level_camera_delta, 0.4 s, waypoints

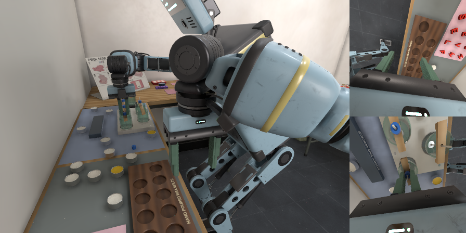R -229 319 799, 1 100 0, 96 -1 27, 14. L 36 245 321, 0 100 0, -96 0 -27, 70. Base. Camera 408, -1 40 92, 100 2 0

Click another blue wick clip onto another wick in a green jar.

R499500500500500500515 L500500500 B500500500
